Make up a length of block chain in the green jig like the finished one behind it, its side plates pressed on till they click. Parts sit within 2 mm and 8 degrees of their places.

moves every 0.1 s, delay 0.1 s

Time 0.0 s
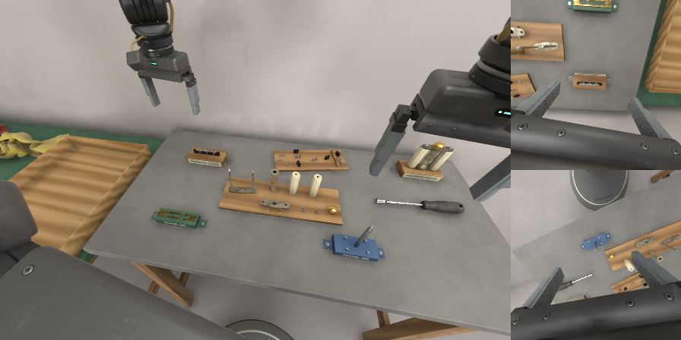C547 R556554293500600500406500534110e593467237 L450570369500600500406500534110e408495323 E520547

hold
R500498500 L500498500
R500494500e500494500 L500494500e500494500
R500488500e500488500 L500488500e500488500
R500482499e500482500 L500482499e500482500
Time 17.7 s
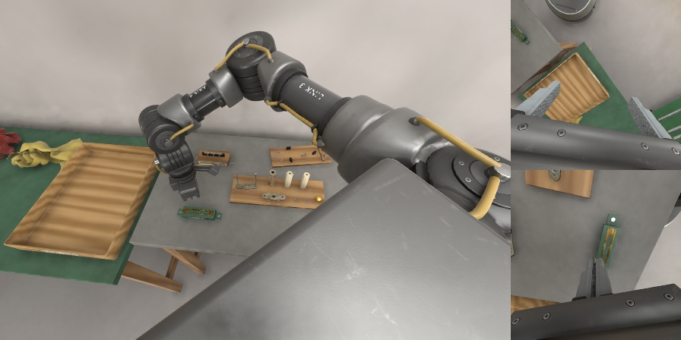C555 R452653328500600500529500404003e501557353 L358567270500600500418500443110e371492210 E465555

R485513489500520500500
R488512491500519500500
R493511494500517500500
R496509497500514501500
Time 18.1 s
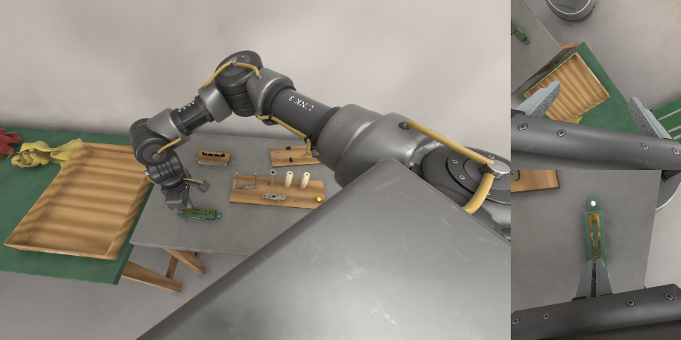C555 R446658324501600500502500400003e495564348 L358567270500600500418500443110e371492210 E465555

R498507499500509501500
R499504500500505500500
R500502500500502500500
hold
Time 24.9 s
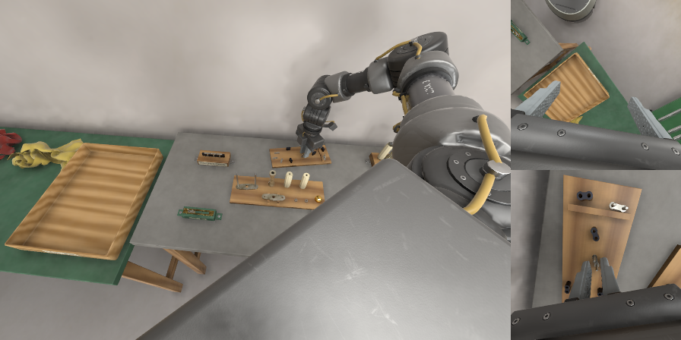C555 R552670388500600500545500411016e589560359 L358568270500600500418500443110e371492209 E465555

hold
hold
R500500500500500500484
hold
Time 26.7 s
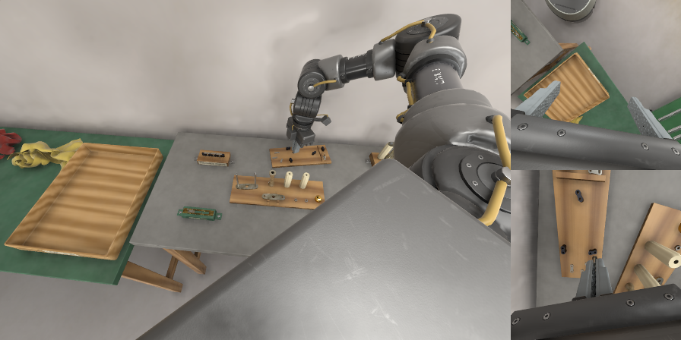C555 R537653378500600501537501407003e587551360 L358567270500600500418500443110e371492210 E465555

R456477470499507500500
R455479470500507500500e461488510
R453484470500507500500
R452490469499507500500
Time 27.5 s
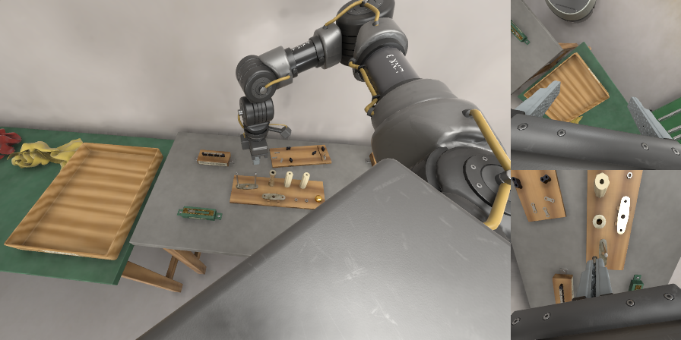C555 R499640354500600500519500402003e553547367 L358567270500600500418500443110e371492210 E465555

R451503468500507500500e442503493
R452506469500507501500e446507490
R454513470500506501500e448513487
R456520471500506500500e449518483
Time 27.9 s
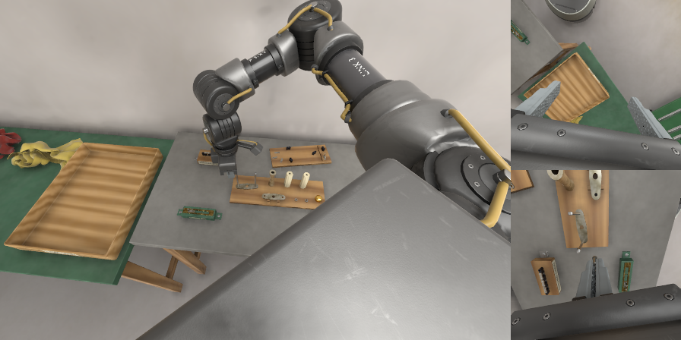C555 R479641341500600501509501400003e529548365 L358567270500600500418500443110e371492210 E465555

R457525472500507500500e450521480
R459527474500507501500
R465527477500506501500
R471524481500506501500
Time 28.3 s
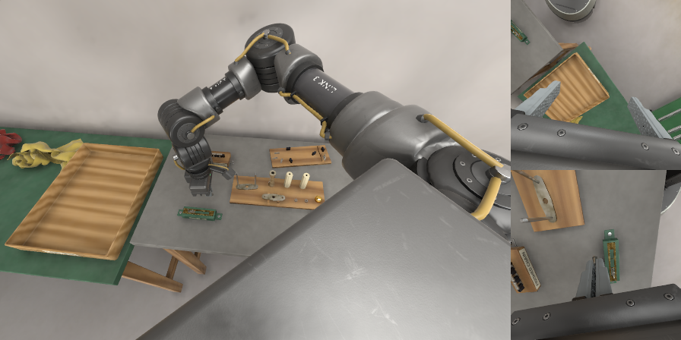C555 R461651329500600500499500400003e509557357 L358568270500600500418500443110e371492210 E465555

R480521487500506501500
R487518491500505500500
R494512496500503500500
R498508498
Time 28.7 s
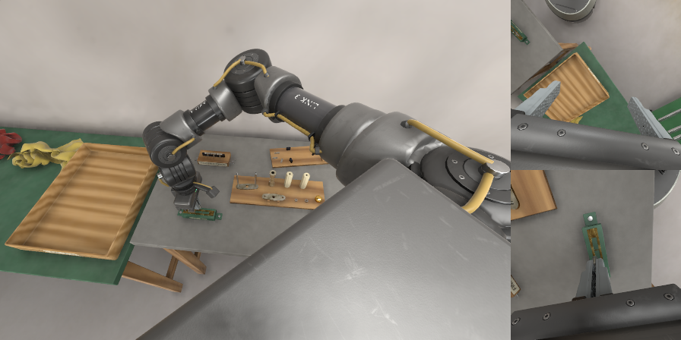C555 R452660323500600500491500400003e499565350 L358568270500600500418500443110e371492210 E465555

hold
hold
hold
R500500501500501500500
R500501501
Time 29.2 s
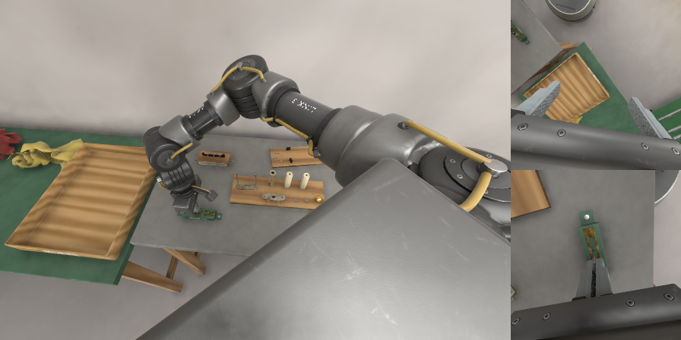C555 R451662323500600500490500400003e499567350 L358568270500600500418500443110e371492210 E465555

R500505500
R500509500
R500510500
R500509500
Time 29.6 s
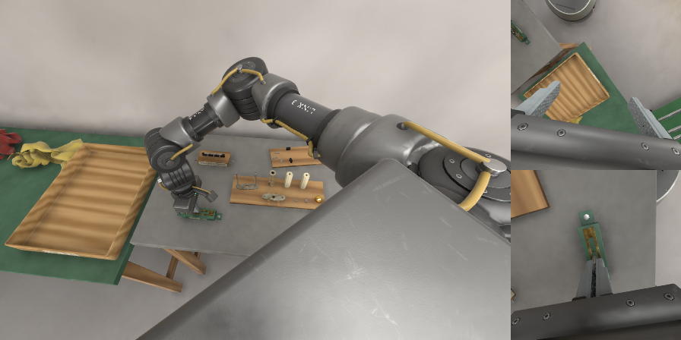C555 R451664323500600500489500401003e499568349 L358568270500600500418500443110e371492210 E465555

R500506500
R500504500
R500503500
R501503500
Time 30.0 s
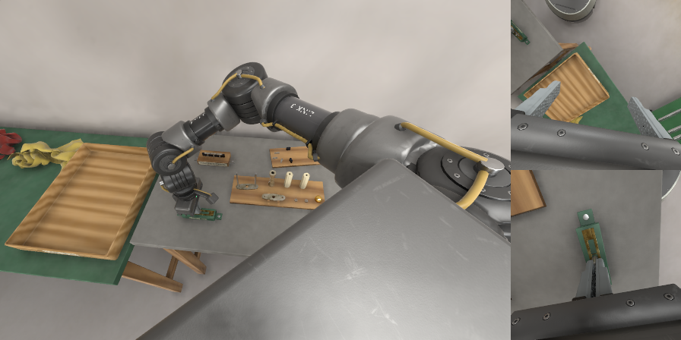C555 R451667323500600500490500401003e498570349 L358568270500600500418500443110e371492210 E465555

R501502500
R501503500
hold
hold
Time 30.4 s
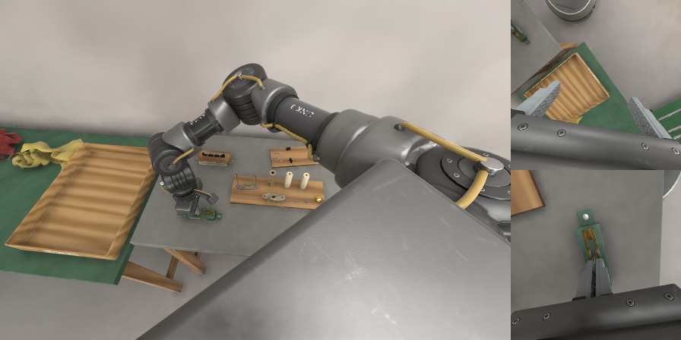C555 R451668323500600500489500401003e498570349 L358568271500600500418500443110e371492210 E465555

R501502499
R501500499
hold
R501500500
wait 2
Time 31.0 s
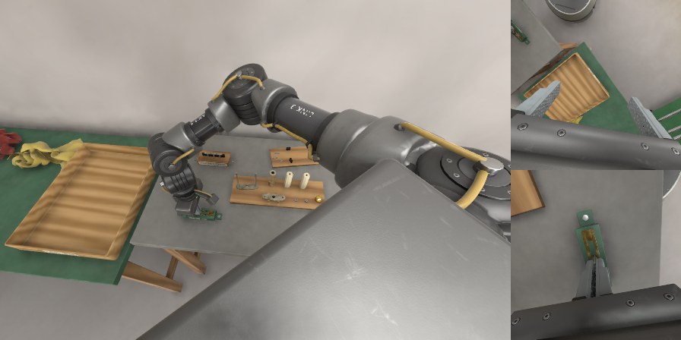C555 R451668323500600500490500401003e499571349 L358568270500600500418500443110e371492209 E465555

R501501500
R500502500
hold
hold
R500501500500500500513
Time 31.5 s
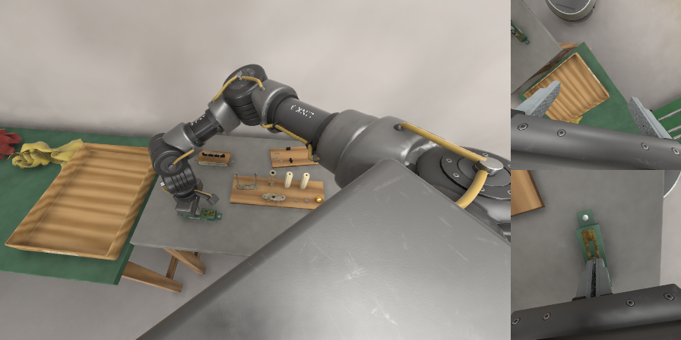C555 R451668323500600500489500401003e499571349 L358568270500600500418500443110e371492210 E465555

hold
hold
hold
R500499500
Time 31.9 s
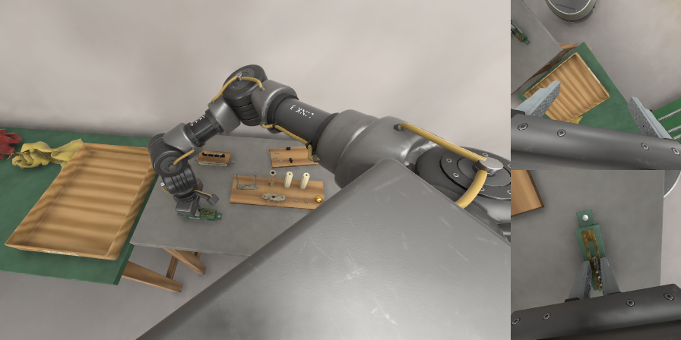C555 R451668323500600500489500401016e499571348 L358568270500600500418500443110e371492210 E465555

R501494500
R501487500e499487503
R504481502500502500500e503484506
R508477504500504500500
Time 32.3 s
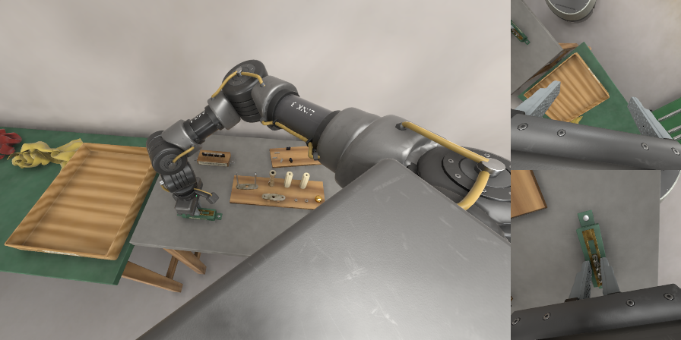C555 R452665323500600500489500401016e499569349 L358567270500600500418500443110e371492209 E465555

R517474509500508500500
R526471513500511500500
R536470518500513500500e531468521
R541471521500514500500e537467521
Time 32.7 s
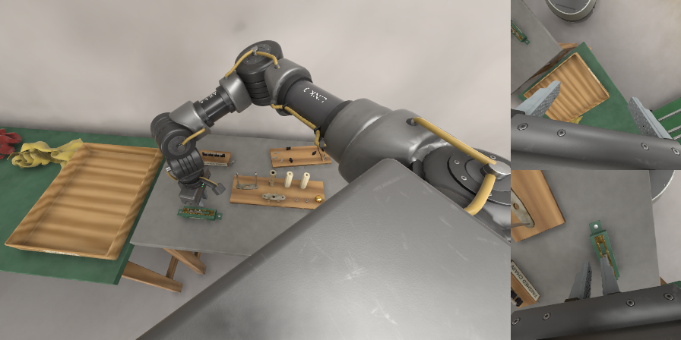C555 R460654327500600500477500403016e506562355 L358568270500600500418500443110e371492210 E465555

R544472522500515500500e543471521
R544475522499515500500
R546481523499515499500
R547486525500515499500
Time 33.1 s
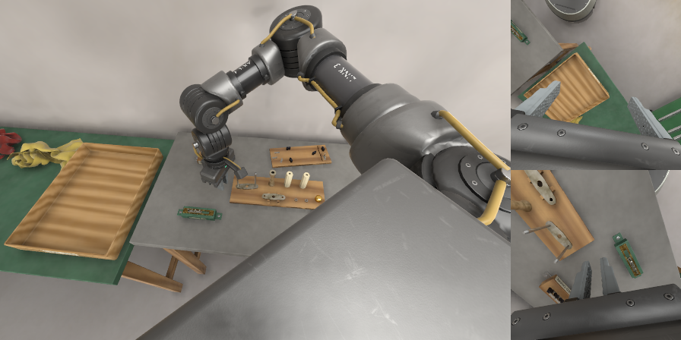C555 R477643336499600500457500410016e523550363 L358567270500600500418500443110e371492210 E465555

R549493525500515499500
R550497525500514500500e557495506
R551500525500514500500
R549500525500515500500
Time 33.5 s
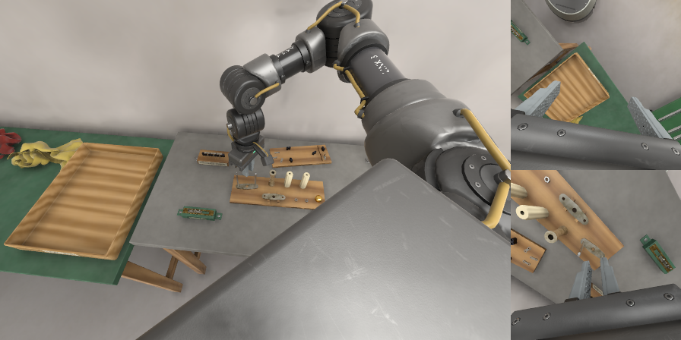C555 R498640346500600500439500420016e546547367 L358567270500600500418500443110e371492209 E465555

R549501525500515499500
R550503526500515499500
R550505526500514500500
R550506526500515500500e553503486
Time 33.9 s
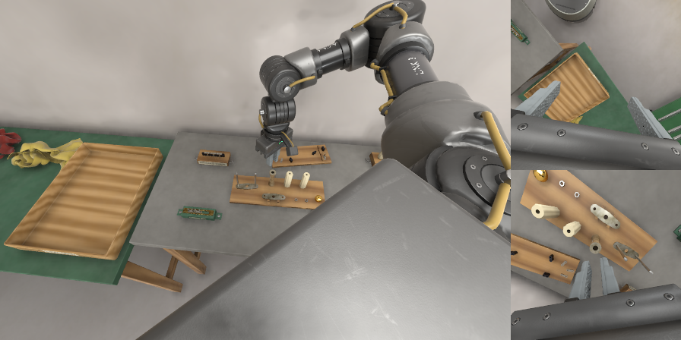C555 R518641357500600500424500435016e570547366 L358567270500600500418500443110e371492209 E465555

R549509525500515500500e548501485
R548512525500515500500
R548516524500515500500
R547518524500515500500
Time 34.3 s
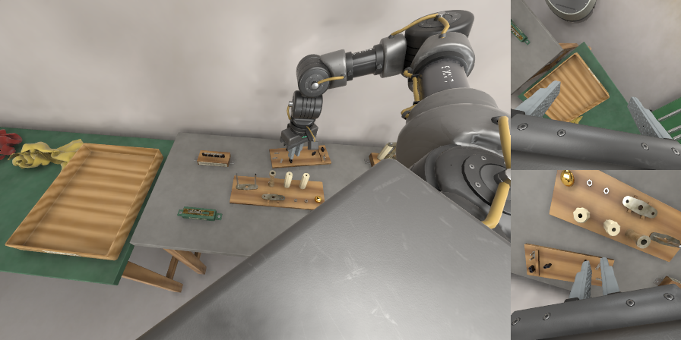C555 R538646367500600500412499453016e590550359 L358568270500600500418500443110e370492210 E465555

R546520523501514499500
R545521523501514499500
R545522523500515500500
R543522522500515500500
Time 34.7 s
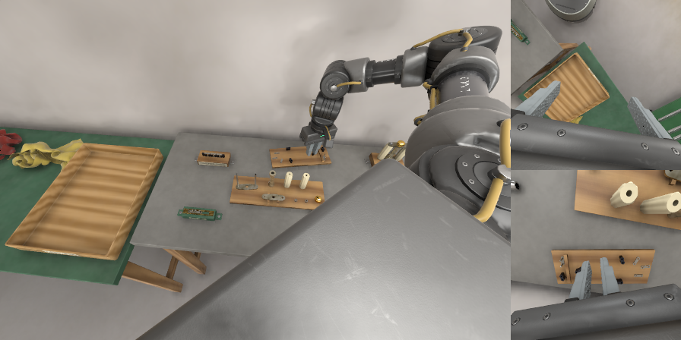C555 R557654377500600500404500472016e602554353 L358568270500600500418500443110e370492209 E465555

R537521519501515500500
R531519516501514500500
R522517512500513500500
R515516508500510500500
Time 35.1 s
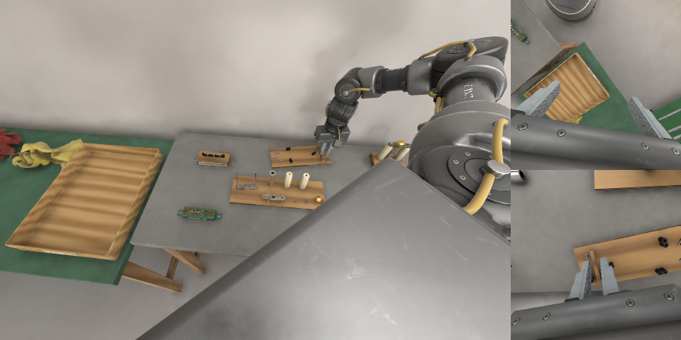C555 R571663384500600500400500492016e607557349 L358568270500600500418500443110e370492209 E465555

R507512504501507500500
R503507501501504500500
R500503500
hold
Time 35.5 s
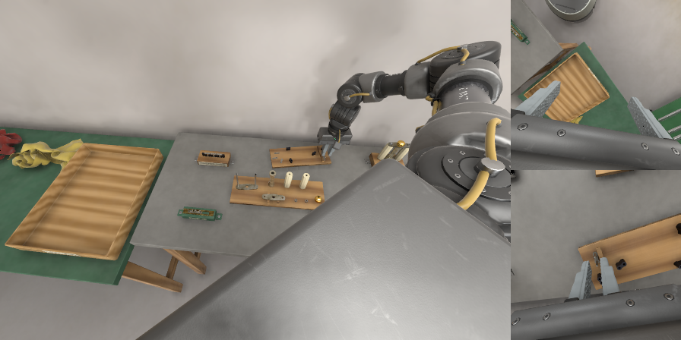C555 R574667385500600500400500501016e606559349 L358568270500600500418500443110e370492209 E465555

hold
hold
R500503499
R500506499
R500507499
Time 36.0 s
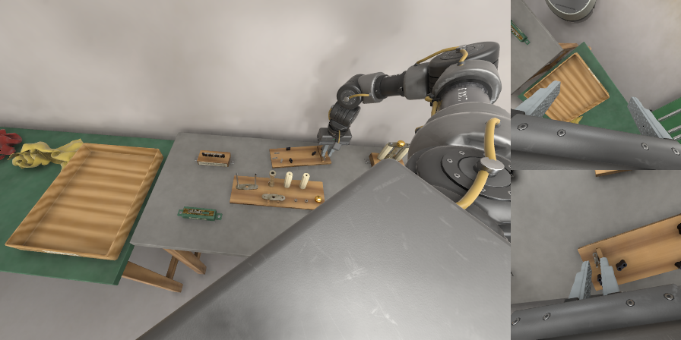C555 R574668385500600500400500501016e606559349 L358568270500600500418500443110e370492209 E465555

R499507500
R500506500
R500504500
R500502500
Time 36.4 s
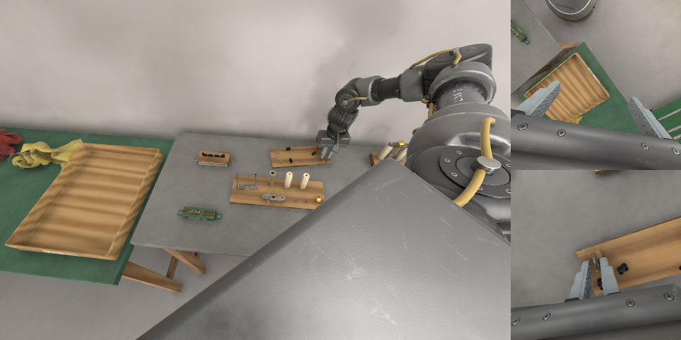C555 R574671385500600500400500501016e605561350 L358568270500600500418500443110e370492209 E465555

R500502500
hold
hold
hold
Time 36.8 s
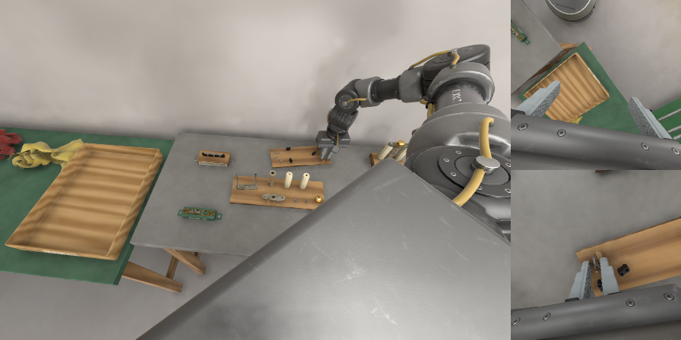C555 R574671385500600500400500501016e605561350 L358568270500600500418500443110e370492209 E465555

R500499500500500500484
hold
hold
hold
hold
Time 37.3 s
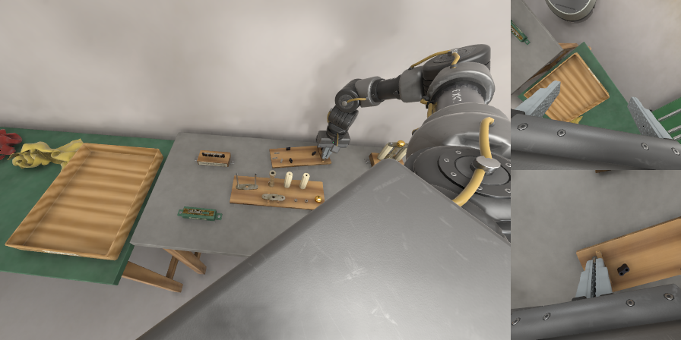C555 R574671385500600500400500501003e605561350 L358568270500600500418500443110e370492209 E465555

hold
R500495500
R499489499
R496482497500498500500
R491477494500495499500
R480474489500492500500
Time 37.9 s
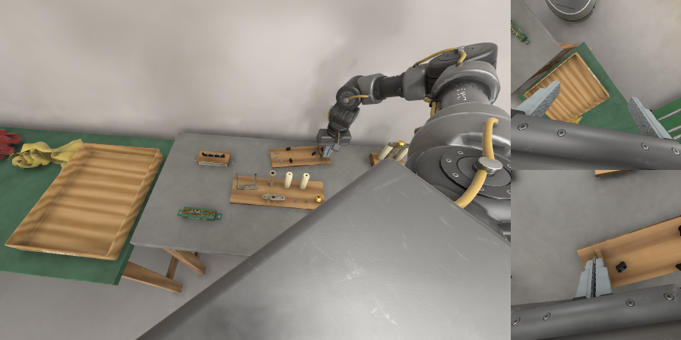C555 R574667385500600500400500500003e606560349 L358568270500600500418500443110e370492209 E465555

R470473484499489500500
R461474479499486500500e492488507
R455475476500484500500
R454476475500484500500
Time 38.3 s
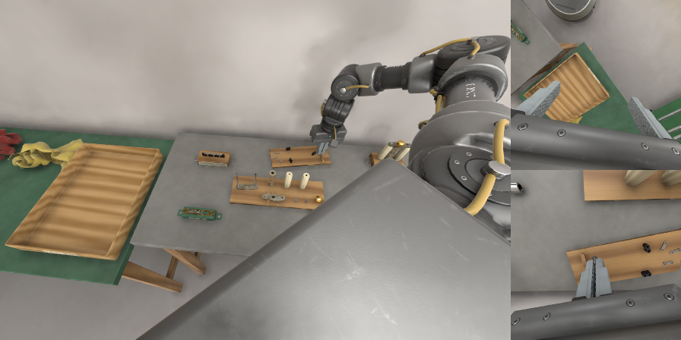C555 R562656379500600500401500485003e606555350 L358568270500600500418500443110e370492210 E465555

R454477475499484500500
R453479474499484500500
R451482473499484500500
R450485473500484500500e459492520
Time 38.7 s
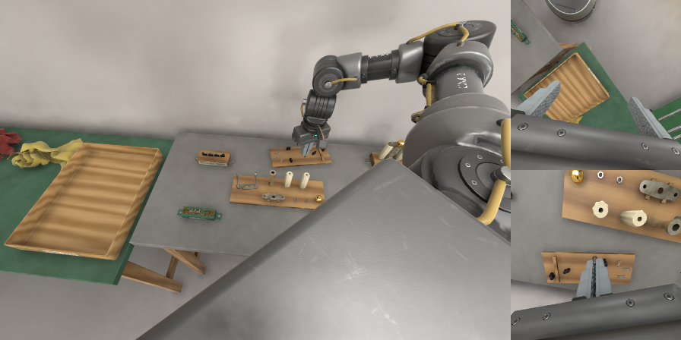C555 R544646369500600500407500463003e597552356 L358567270500600500418500443110e371492210 E465555

R450488473500484500500e454491519
R449491473500484500500e450494518
R449494472499484500500e444495515
R449496471499484500500e438490512
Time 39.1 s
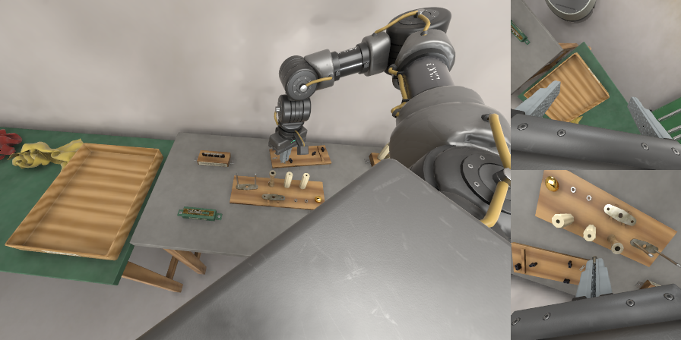C555 R523642358500600501418500443003e578549363 L358568270500600500418500443110e371492210 E465555

R450497472500484500500e436489508
R449498472500484500500e436494504
R450500472500485500500e439500500
R450502472500485501500e441503496
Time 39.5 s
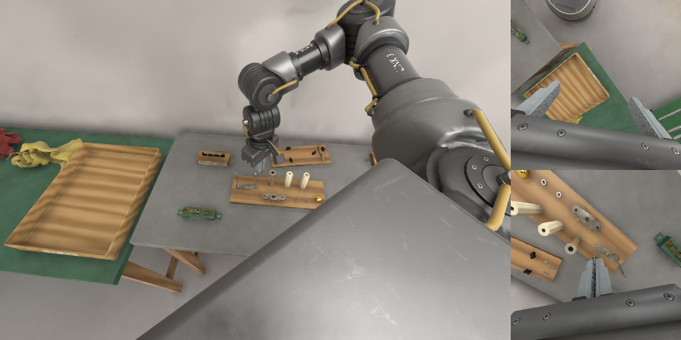C555 R502640346500600500433501426003e552546367 L358567270500600500418500443110e371492209 E465555

R450506472500484501500e442505493
R451513474500484501500e443509489
R453521475500484500500
R455526476500484500500
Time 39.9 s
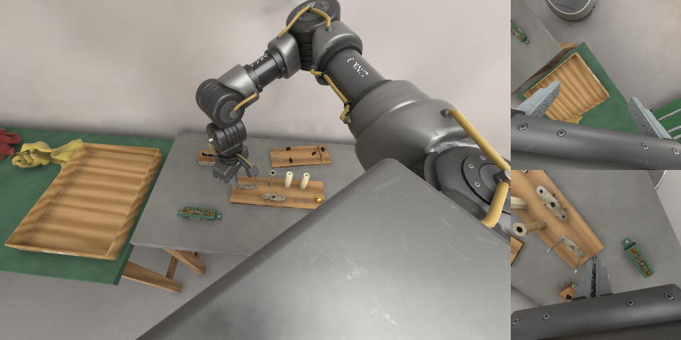C555 R482643335500600500451500413003e528548364 L358567270500600500418500443110e371492210 E465555

R457526477500484501500
R465526480500484501500
R471524484500484501500
R479521488500486501500
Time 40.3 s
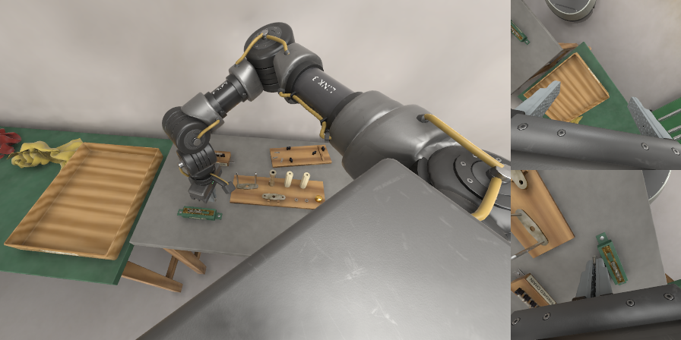C555 R465653326500600500472500404003e509556357 L358567270500600500418500443110e371492210 E465555

R486517492500489500500
R493512496500493500500
R497508499500496500500
hold
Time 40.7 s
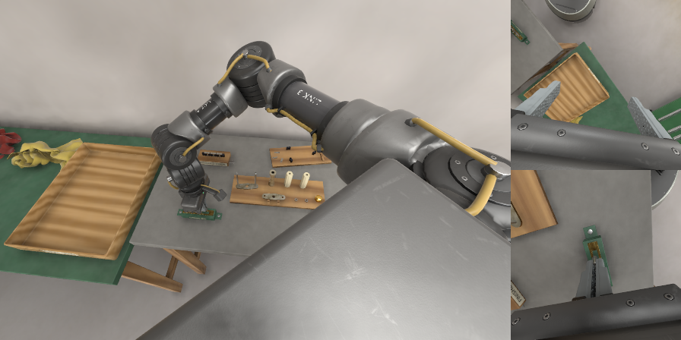C555 R458660322500600500488500401003e502562352 L358567270500600500418500443110e371492210 E465555

hold
hold
R501505500
R500509500
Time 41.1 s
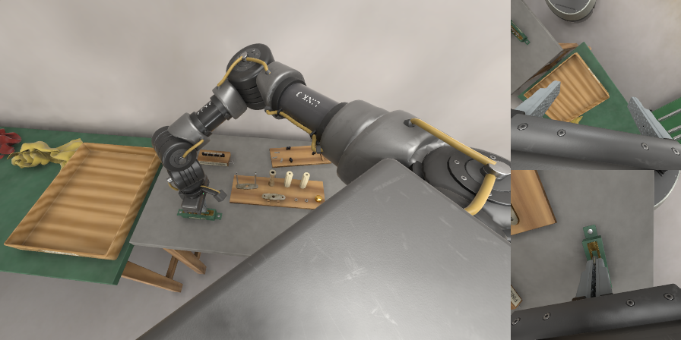C555 R458662322500600500490500401003e501563352 L358567270500600500418500443110e371492210 E465555

R500511500
R500508500
R501506500500500501500
R500504500
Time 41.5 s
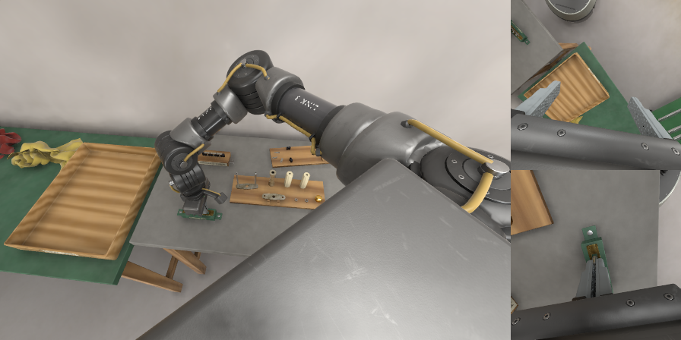C555 R458665322500600500490500401003e501565352 L358567270500600500418500443110e371492209 E465555

R500503500
R500503500
R500503500
R500502500
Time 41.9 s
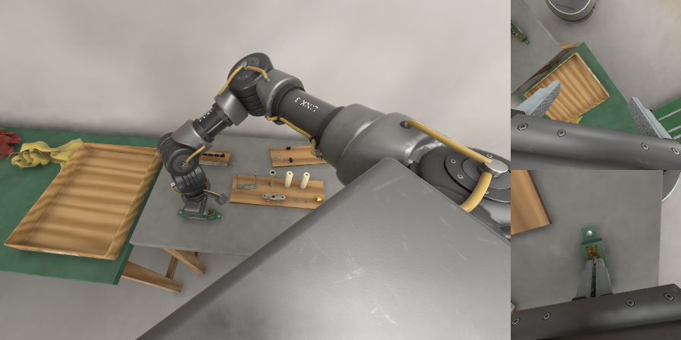C555 R458667322499600500490500401003e502567352 L358567270500600500418500443110e371492210 E465555

hold
R501500500
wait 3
R500500500500500500516
hold
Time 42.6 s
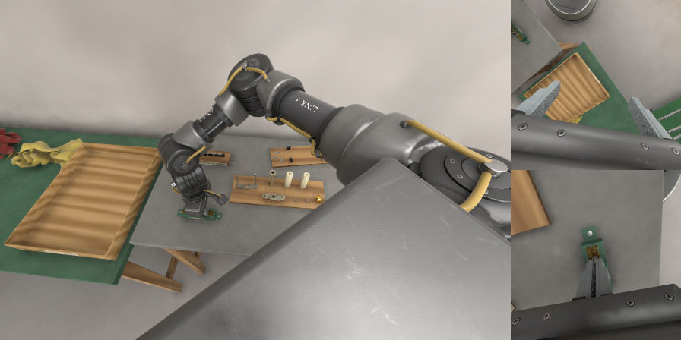C555 R458667322499600500490500401003e502567352 L358567270500600500418500443110e371492210 E465555

hold
hold
hold
hold
R500497500
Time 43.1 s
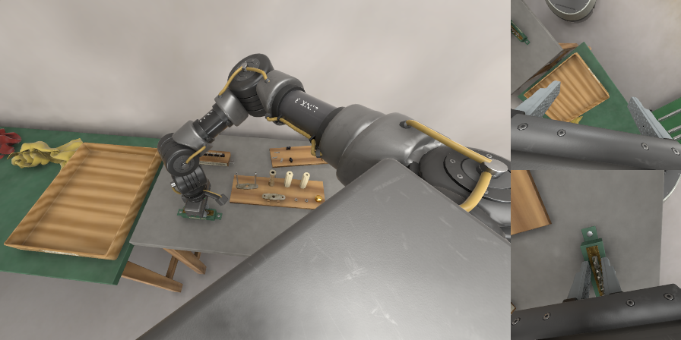C555 R458667322499600500490500401019e502567352 L358567270500600500418500443110e371492210 E465555

R500491500
R502485501
R505479503500498500500
R511474507500497500500
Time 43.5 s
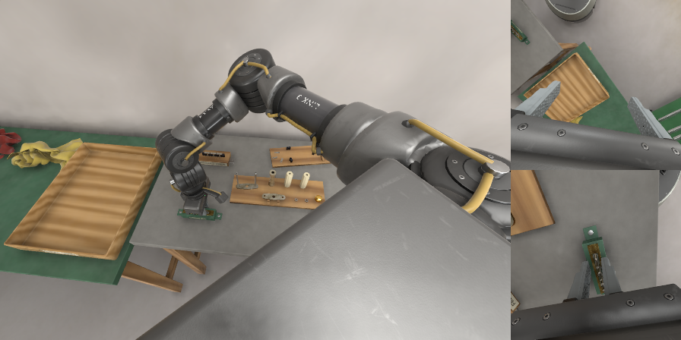C555 R458663322499600500490500401019e502565352 L358567270500600500418500443110e371492210 E465555

R520471513500496500500
R529470518500495499500
R535468523500493499500
R538469526500493500500
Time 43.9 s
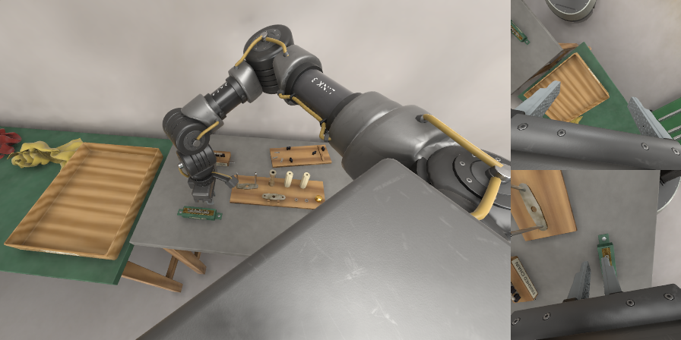C555 R467651328500600500497500400019e510556358 L358567270500600500418500443110e371492210 E465555

R541472526500493500500e548474517
R543479527500493500500e549478513
R545486529500493499500e552484511
R546494529500493499500e555492509
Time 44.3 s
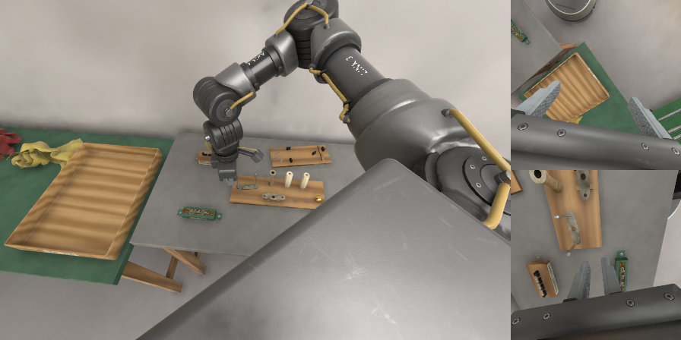C555 R484641339499600500507500400019e530546365 L358567270500600500418500443110e371492210 E465555

R547498530500493499500e556497506
R547500531500494500500e556497502
R547501531500494500500
R547502530500493500500
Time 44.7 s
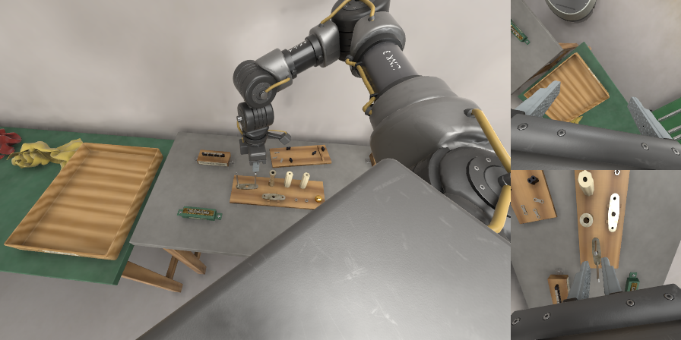C555 R503640352499600500516500401019e553544367 L358567270500600500418500443110e371492209 E465555

R547504530500493499500
R547508530500493499500
R545512530501493500500e542504490
R545516529501493500500
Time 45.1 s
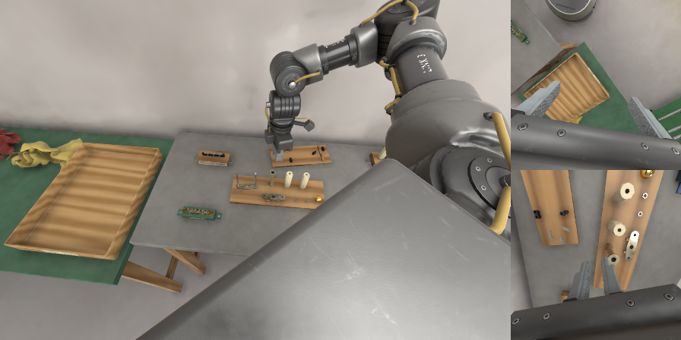C555 R522642364500600499526499403019e574545364 L358567270500600500418500443110e371492210 E465555

R545519529501493500500
R544521528500493499500
R544521528500493500500
R543521528500493500500e524515488
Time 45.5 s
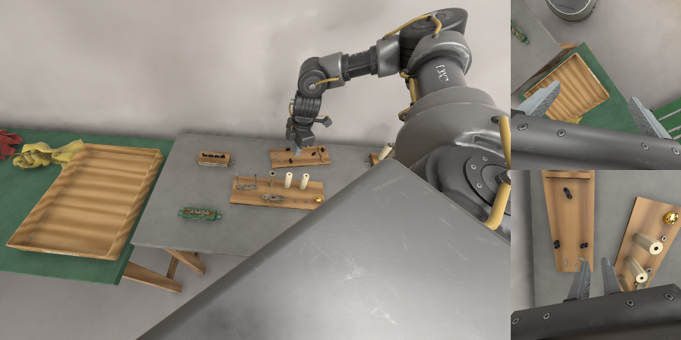C555 R540652376500600499535499406019e588550360 L358569270500600500418500443110e370493210 E465555

R542521527501493500500
R538521525501493500500
R532519521501494500500
R525518516501494500500
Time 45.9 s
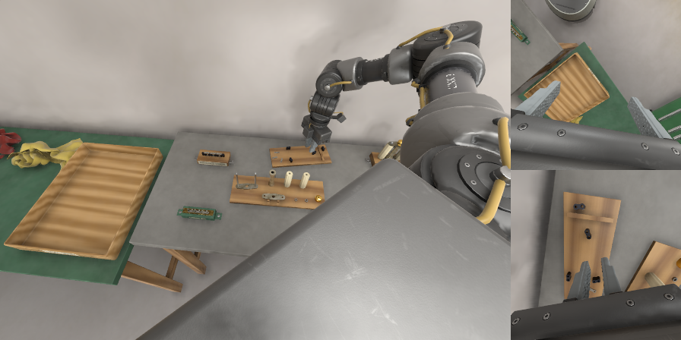C555 R557659386500600500544500410019e596554356 L358567270500600500418500443110e371492209 E465555

R518517512500494499500
R511513507500496499500
R505510503500498500500
R501505501501499500500
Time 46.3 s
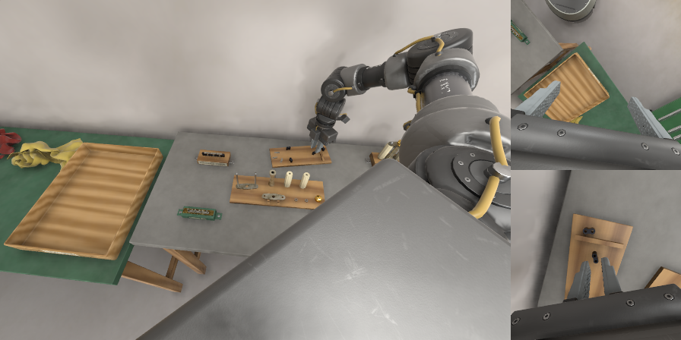C555 R564665391500600499550499413019e596557356 L358567270500600500418500443110e371492209 E465555

hold
hold
hold
hold
R500503500
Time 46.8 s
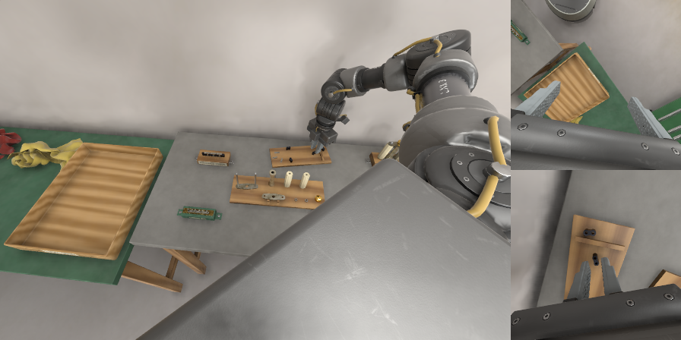C555 R564666391500600500551500414019e596557356 L358567270500600500418500443110e371492210 E465555

R500507500
R500508499
R500507500
R500506500
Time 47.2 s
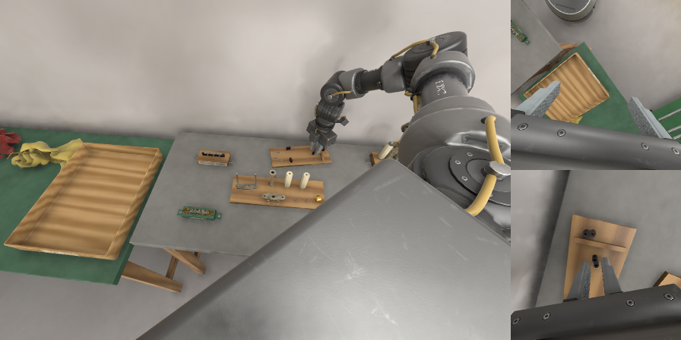C555 R564668391500600500551500414019e595559356 L358567270500600500418500443110e371492209 E465555

R500505500
hold
R500501500
hold
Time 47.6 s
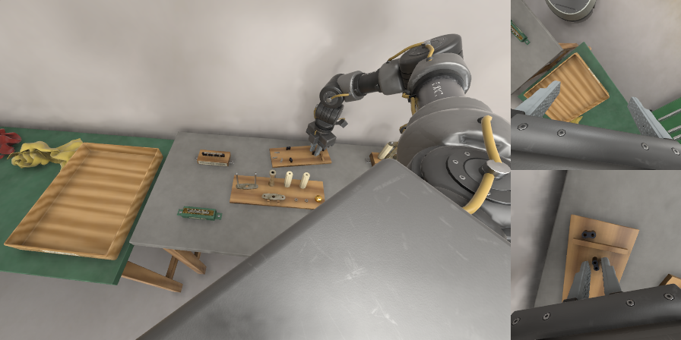C555 R564670391500600500551500414019e594560356 L358567270500600500418500443110e371492209 E465555

R500500500500500500481
R500500500
hold
hold
hold
